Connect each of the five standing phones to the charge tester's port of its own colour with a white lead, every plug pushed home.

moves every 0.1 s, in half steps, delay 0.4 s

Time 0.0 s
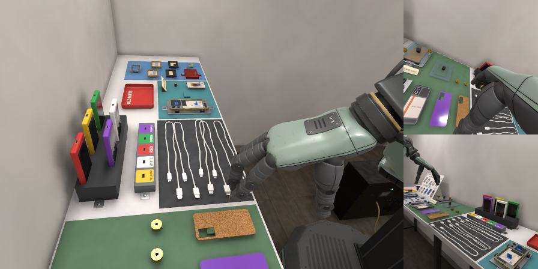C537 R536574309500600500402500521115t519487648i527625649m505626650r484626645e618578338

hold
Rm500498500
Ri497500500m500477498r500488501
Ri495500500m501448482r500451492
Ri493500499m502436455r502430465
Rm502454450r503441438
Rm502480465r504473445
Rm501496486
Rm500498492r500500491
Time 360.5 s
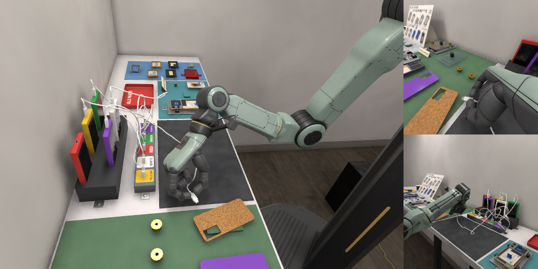C537 R505626341523586454408504462000t523542629i524568631m508554576r486552568e597606403

Rt501504498i501496498
Rm500500501r500499500
hold
Rt500504498r500500501
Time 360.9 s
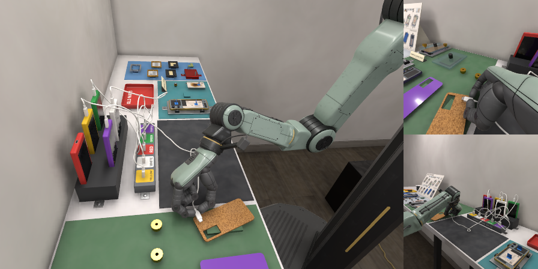C537 R506629336521585452406504466000t522542629i524568631m508554575r486552568e600607402

hold
R505496494
R510492485500498500500
R512494479500494500500
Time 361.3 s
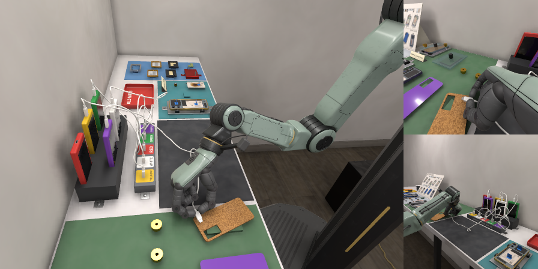C537 R507629336521585452406504466000t523542629i525568631m508554576r486551567e600607402

R509496479500492500500
R502500494500490500500
R494502511500490500500
R490506518500492500500
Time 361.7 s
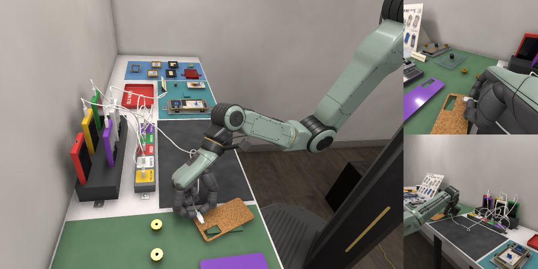C537 R508628334522585452407504464000t522542629i525568631m508554576r486552568e600607401

R490508518
R494506511
R499504504
hold
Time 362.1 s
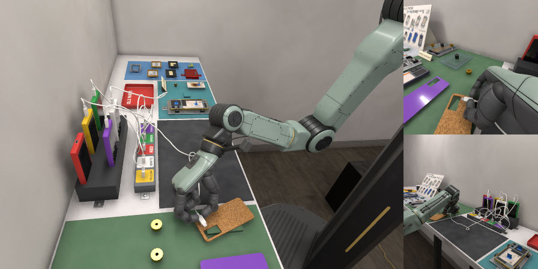C537 R508628334525585454409504458000t522542629i525568631m508554576r486552568e598606401

hold
hold
Rt500502499i500498499
Rt499500500i500499500
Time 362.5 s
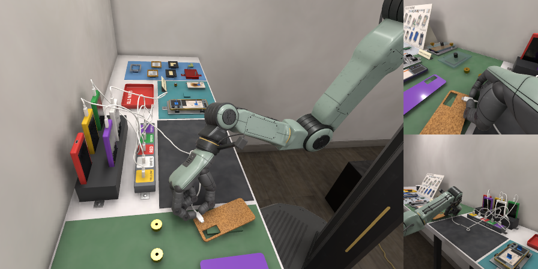C537 R507630336525585454410504457000t522542629i525568631m508554576r486552568e597606402

Rt500499500i500501500
hold
Rt500498500i500502500
Rt500498500i500502500
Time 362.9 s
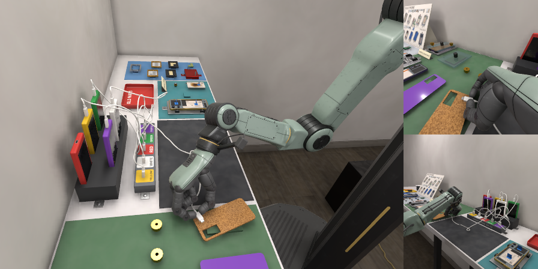C537 R507630336525585454410504457000t522542629i525569631m508554576r486552568e598606402

Rt500495500i499505500m500500501r500500501
Rt500495500i499506500m500499506r500498505
Rt500497500m500500507r500499506
Rm500500507r500499506
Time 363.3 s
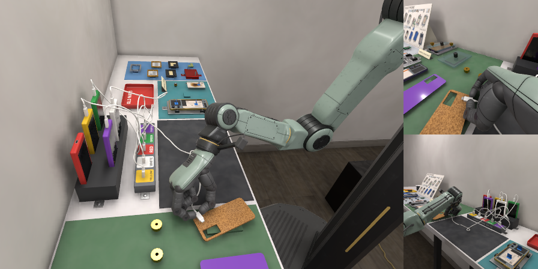C537 R507630336525585454410504457002t522541629i525570631m508554576r486552568e598606402

Rm500500506r500499506
Rm500499506r500498505
R499500502500498500500
R499498502
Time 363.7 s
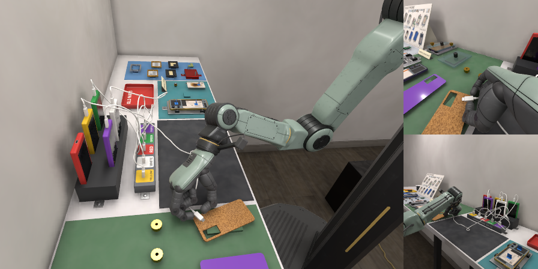C537 R507630336525585454410504457009t522536629i524576631m508553583r486550573e598606402

R496498505502496504500r500500501
R494498511504490508500
R493502512505488509500
R492506509505490507500
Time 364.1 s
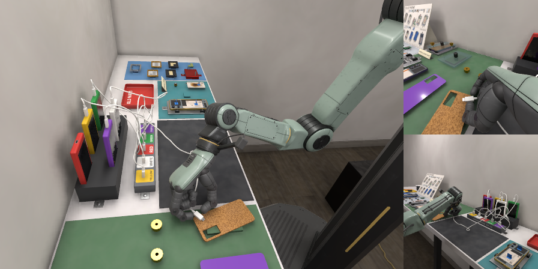C537 R507630336526585454410504456009t522536629i524576631m508553589r486548579e597606402

R496508505503494503500
R500508503
R502506501
hold
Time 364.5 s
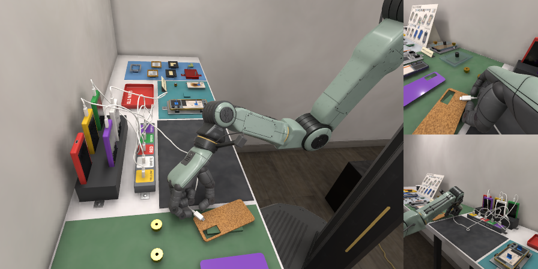C537 R506630338524588459413500450009t522536629i524576631m508553589r486548580e596606402

hold
hold
R498500499505488504500
R497500497508478506500
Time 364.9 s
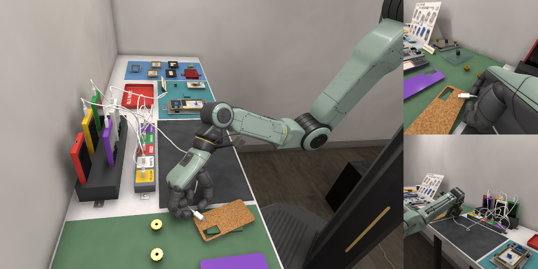C537 R505631339524588460414500449009t522536629i524576631m508553589r486548580e596606402

R493498496509476508500
R493498496511474509500
R495498496509476508500
R497498497506482505500
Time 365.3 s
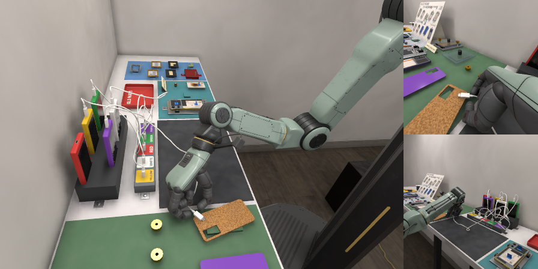C537 R505632339525590465419500442009t522536629i524576631m508553589r486548580e593605401

hold
R500498500502498501500
hold
hold
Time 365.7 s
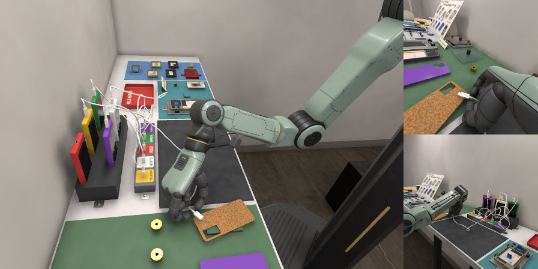C537 R504631338525593475430500429009t522536629i524576631m508553589r486548580e587602399

R501500498502498501500t500501500i500498499
Rt500505500i500494500
R498498499502500501500
R500498500i500495500
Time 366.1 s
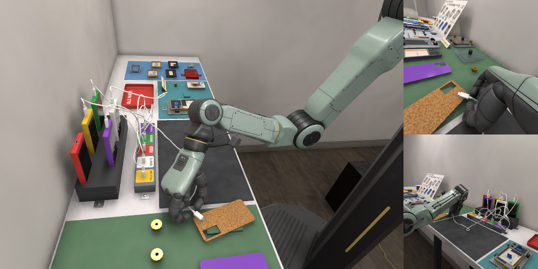C537 R504631338525594476431500428009t522536629i524576631m508553589r486548580e587602399

Ri501494500
Rt500501500i501494500
Rt500503500i501495500
Rt500504500i500496499
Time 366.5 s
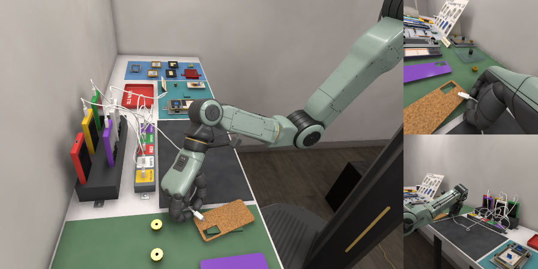C537 R504631338524594477431500428002t522541629i524571631m508553589r486548580e587602399

Rt500504500
Rt500505500i500495499
Rt500505500i501495499
Rt500505499
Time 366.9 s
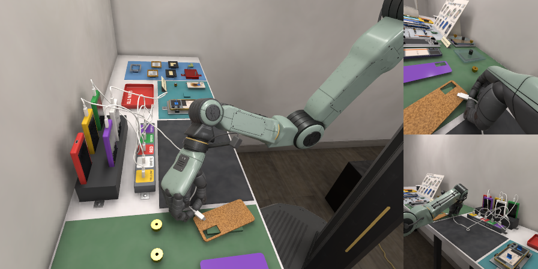C537 R504631338524594477431500428000t522543629i525565631m508553589r486548580e587602399

Rt501503498i501497498
Rt501505497i501495497m500500497r500500497
Rm500500496r500500496
R500498500t501507496i501493496
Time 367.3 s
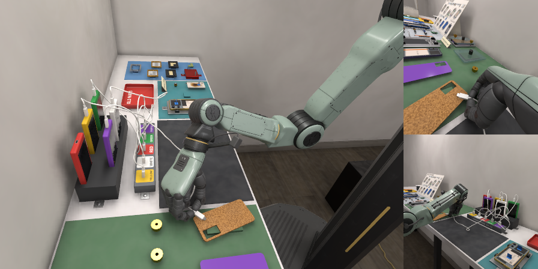C537 R504631338524594477431500428000t522545630i525564632m508553589r486548580e587602399

R500494500m500500496r500500497
R500490500m500500496r500500497
R500490500m500500496r500500497
R500494500m500500496r500501497
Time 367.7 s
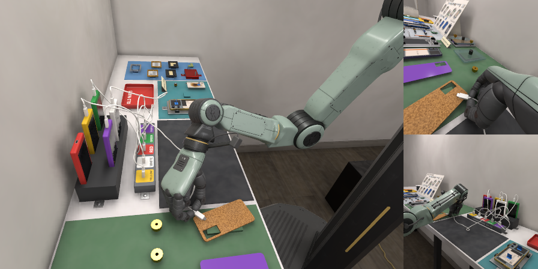C537 R504631338524594477431500428000t522545629i525563631m508553586r486548576e587602399

Rm500500496r500501497
R500498500r500501497
Rm500501497r500501497
hold
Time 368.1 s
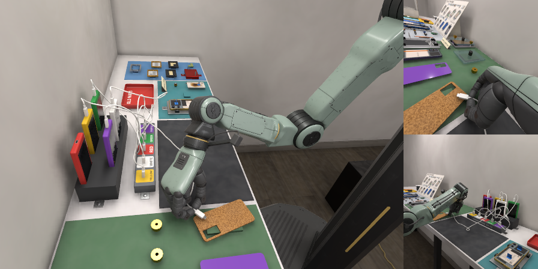C537 R504629338524594477431500428000t522545629i525563631m508553580r486549572e587602399

Rm500501498r500501498
R500496500r500502499
R499480502500498503500
R496458505501498506500
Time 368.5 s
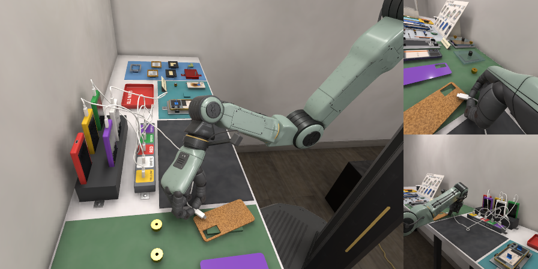C537 R504629338524594477431500428000t522545629i525563631m508554577r486550569e587602399

R488430505503494515500
R479410506507488526500t501508496i502492496
R466402506509484536500t501510495i502491495
R455406507509482543500t501508496i501492496
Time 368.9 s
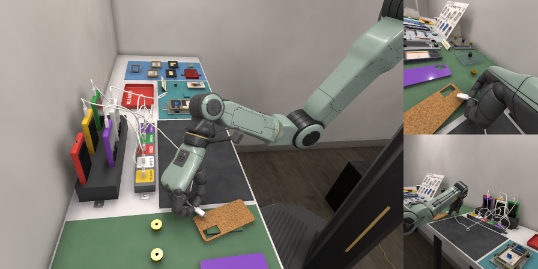C537 R503625339522595477432499427000t522545629i525563631m508554576r486552568e586601399

R442412507509480549500
R434418508511478553500t501507496i501493496
R427426507513476557500t501508496
R421434508513476560500t501509495i502492495
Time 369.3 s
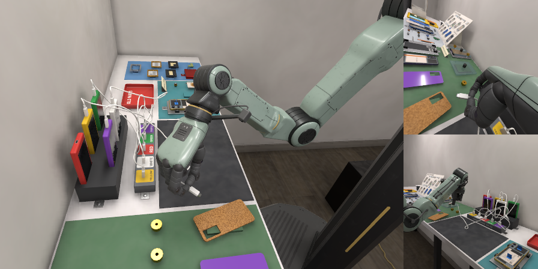C537 R495604340498599484442486420000t523547628i526561630m508554576r486552568e580597397

R417446510511476559500t501511495i501490494
R413454511510476560500t501512494i501489493
R410464512511478559500t501513494i499489493
R410474514511478556500
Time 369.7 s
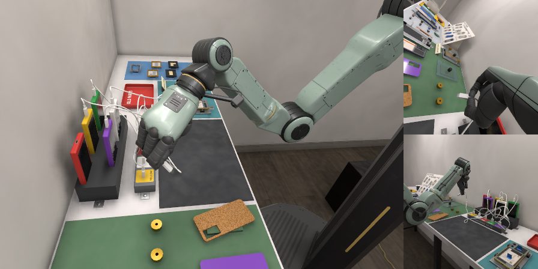C537 R477587342459591490467475409000t523547628i527561630m508554576r486552568e573593396

R412484519508480550500i501488492
R415492521507482545500
R417500528507486539500
R421510536504490527500
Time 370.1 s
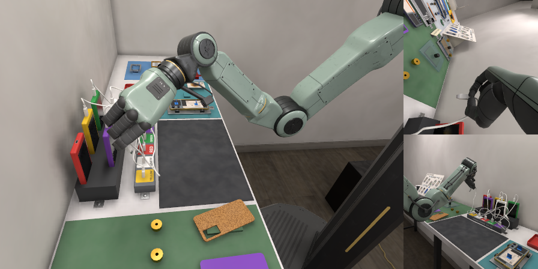C537 R456577345427567486495475403000t522549628i526561630m508554576r486552568e567589398

R430518541503494515500
R452518536
R476516527
R493512515
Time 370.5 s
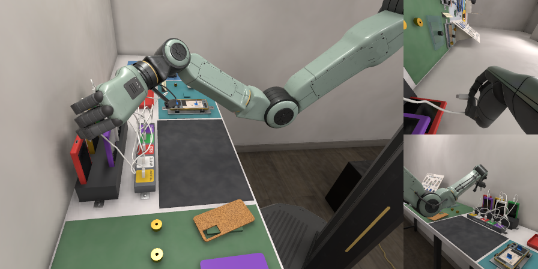C537 R437576350413545480512481403000t522549628i527561630m508554576r486552568e560583402

R500508503
R501506498
hold
R500502500
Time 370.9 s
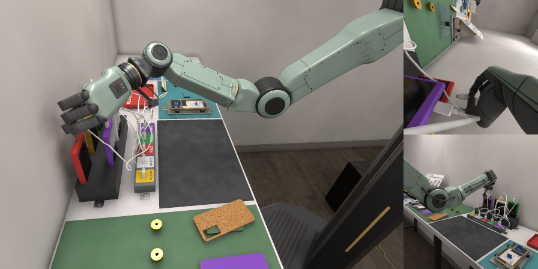C537 R430579356412542480514482403000t522549628i527561630m508554576r486552568e556579405

hold
hold
hold
hold
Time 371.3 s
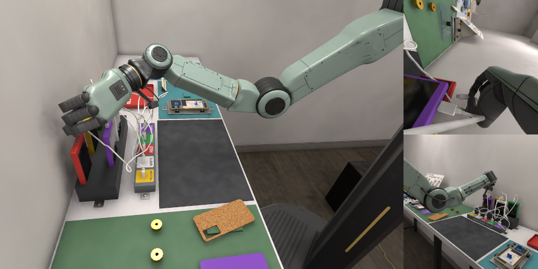C537 R430580356412543480514482403000t522549628i527561630m508554576r486552568e556580405

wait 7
R501506498490504502500
R501512498483508504500
R500510500487506503500
R498502499
R500502500500502500500
hold
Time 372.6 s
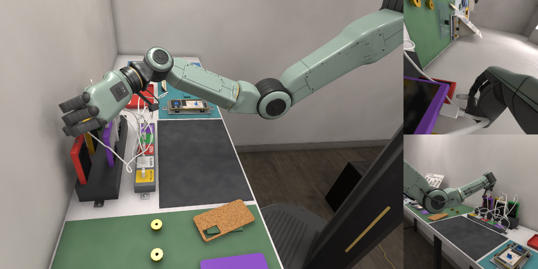C537 R430582356411540480511475404000t522549628i527561630m508554576r486552568e559582405

hold
hold
hold
hold
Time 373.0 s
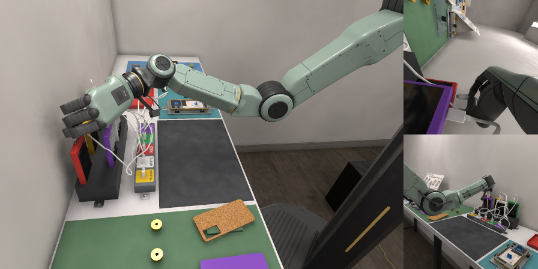C537 R430582356410539480510474404000t522549628i527561630m508554576r486552568e559583405

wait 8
R500502500
hold
R500502500
R500504500
hold
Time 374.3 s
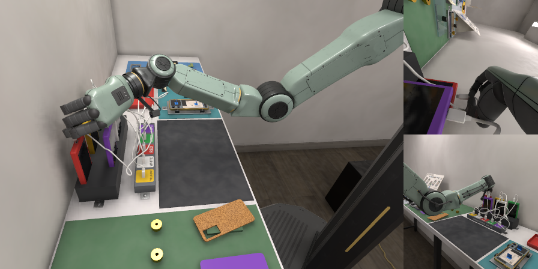C537 R430582356410539480510474404000t522549628i527561630m508554576r486552568e559583405

R502504501
hold
hold
hold
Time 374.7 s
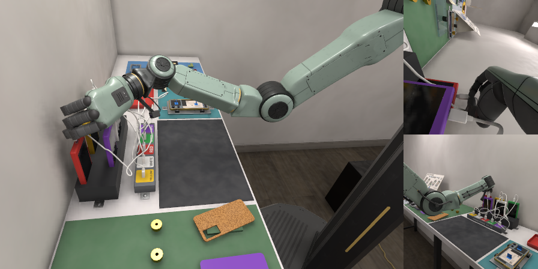C537 R430583356410539480510474404000t522549628i527561630m508554576r486552568e559583405

R500498500
R500496500
R500496500
R502496501
hold
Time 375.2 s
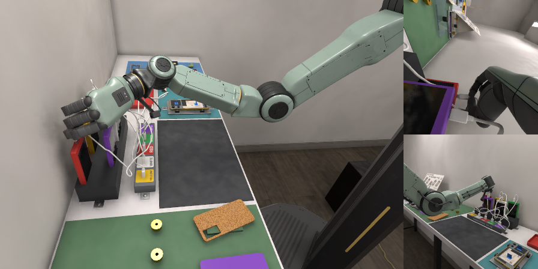C537 R430583356410540480510474404000t522549628i527561630m508554576r486552568e560583405

hold
R500502500
hold
R500504500
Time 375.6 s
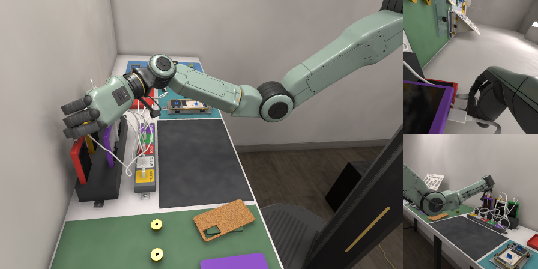C537 R430582356410540480510474404000t522549628i527561630m508554576r486552568e560583405

hold
R500504500
hold
R500504500
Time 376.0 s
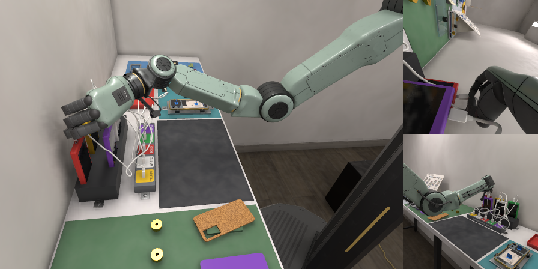C537 R430583356410539480510474404000t522549628i527561630m508554576r486552568e560583405

hold
hold
R500504503
R499504504
R500504503
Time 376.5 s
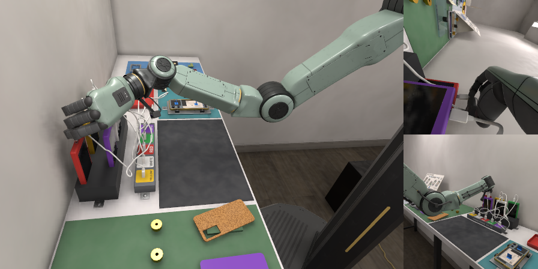C537 R430583356410539480510474404000t522549628i527561630m508554576r486552568e560583405

hold
R499506502
R499506502
hold
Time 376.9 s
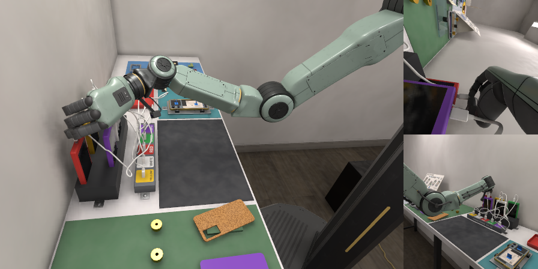C537 R430583357410539480510474404000t522549628i526561630m508554576r486552568e560583405

hold
hold
R499508502
hold
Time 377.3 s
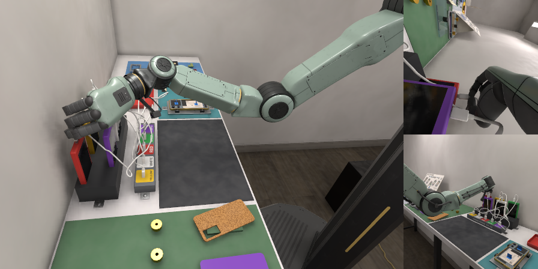C537 R430583357410539480510474404000t522549628i526561630m508554576r486552568e560583405

R500510503
R499512502
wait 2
R499512502
hold
R499514502
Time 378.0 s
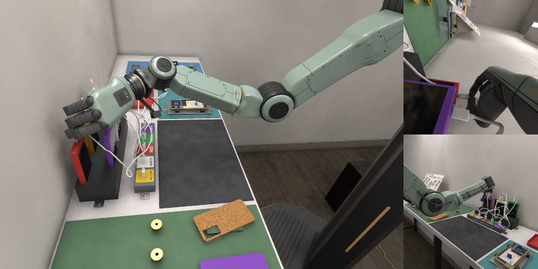C537 R430583357410539480510474404000t521549628i526561630m508554576r486552568e560583405

hold
hold
hold
hold
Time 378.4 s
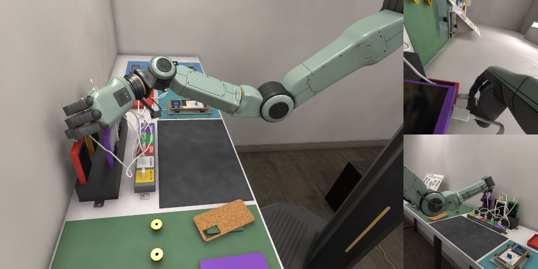C537 R430584357410539480510474404000t521549628i526562630m508554576r486552568e560583405

hold
R497514503
hold
hold
R499516502
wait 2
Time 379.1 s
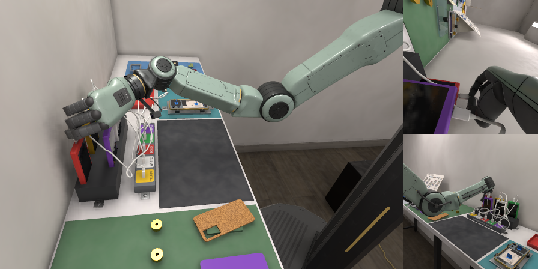C537 R430584357410539480510474404000t521549628i526562630m508554576r486552568e560583406

R497516503
R499516502
hold
R499518502
R497518503
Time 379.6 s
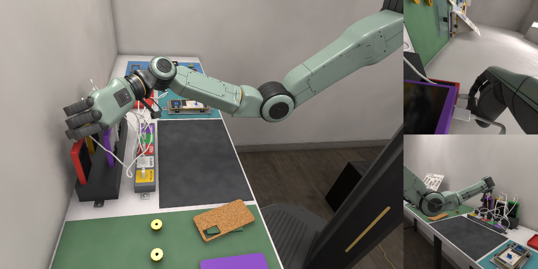C537 R431584357410539480510474404000t521549628i526562630m508554576r486552568e560583406

hold
hold
hold
hold
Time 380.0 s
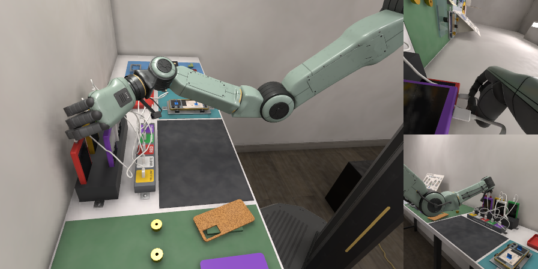C537 R431584357410539480510474404000t521549628i526562630m508554576r486552568e560583406

R499520502
hold
R496520502
R497518500
hold
R499518502
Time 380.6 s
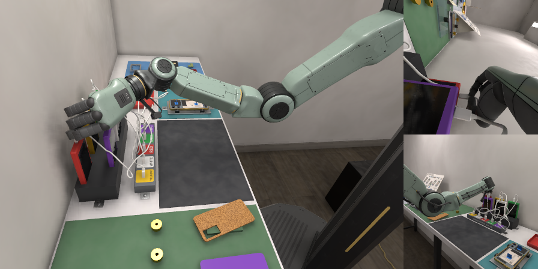C537 R431585357410539480510474404000t521550628i526562630m508554576r486552568e560584406

R497520503
hold
R497520500t503511494
hold
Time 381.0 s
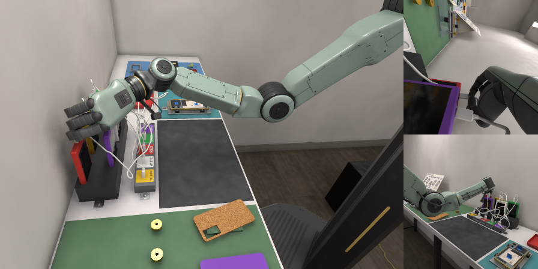C537 R431585357410539480510474404000t521550628i526562630m508554576r486552568e560583406

R497522503
hold
R499522502
hold
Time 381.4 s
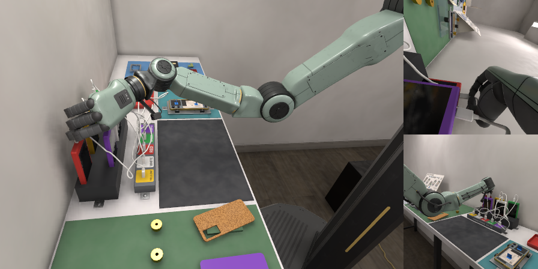C537 R430585357410539480510474404000t521550628i526562630m508554576r486552568e560583406

hold
R497516500
R499510502
R500506500
R500502500
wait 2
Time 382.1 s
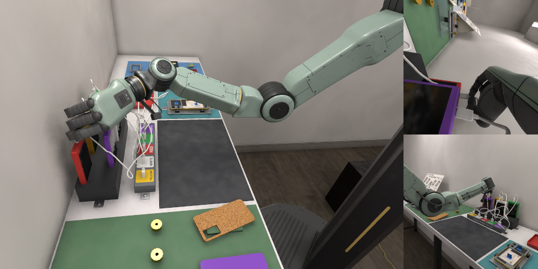C537 R430585357410540480509474404000t521550628i526562630m508554576r486552568e560583406

R499500502t502510495i501489493m500500501r500499501
Rt501502498i500497497m500499506r500498505
R500498500t501493500i499507500m500499510r500499507
Rt501490501i499511501m500501509r500498509
Rt501490502i498512501m500500507r500498508
Rt501493501i498507500m500499505
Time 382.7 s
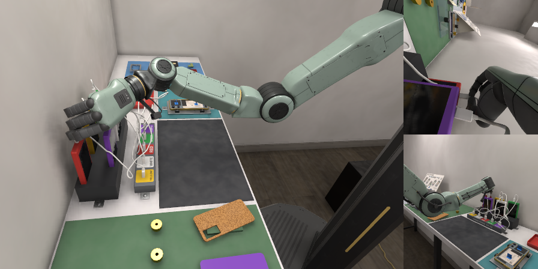C537 R430585357410540480510474404000t521549628i526562630m508554576r486551568e560584406

Rt500495501i498502500
Ri499499500
Ri500499500
Rt500499500i500499500
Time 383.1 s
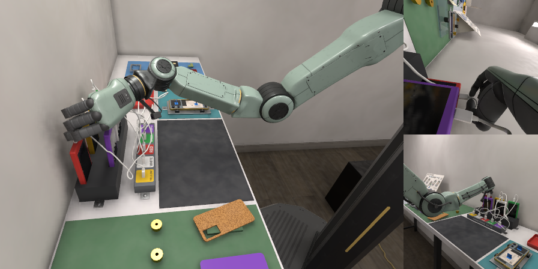C537 R431584357410540481510474404004t522540629i525573631m508553588r487549579e560584406

Rt500501500
hold
R500500500501504496500t500502500
R500500500504510485500t500502500
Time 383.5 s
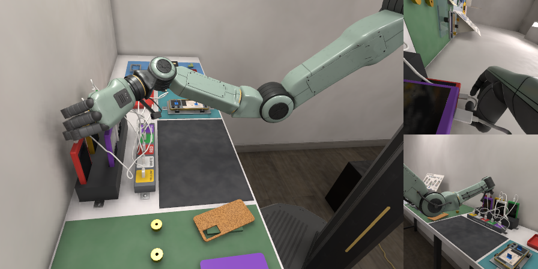C537 R430584357410540481510474404007t522537629i524574631m508552590r487548580e560584406

R504498498507516479500
R506496499508520475500
R510496500506520474500
R513494500504520473500
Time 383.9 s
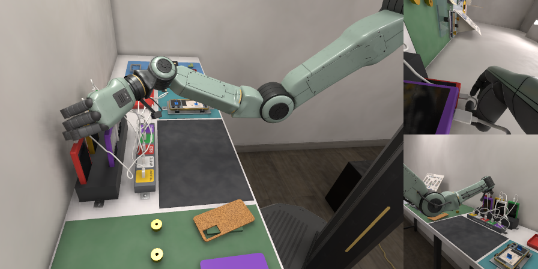C537 R430585357412544484505475403005t522539629i524573631m508552590r487548580e560583405

R518494500504518473500
R526490500505514475500
R523492501505508481500
hold
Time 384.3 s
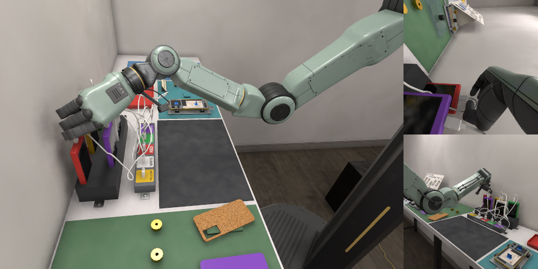C537 R433585358421561499486481403004t522539629i524573631m508552590r487548580e559582401

R503500500
hold
R500500500
R502492501t500497500i500504500
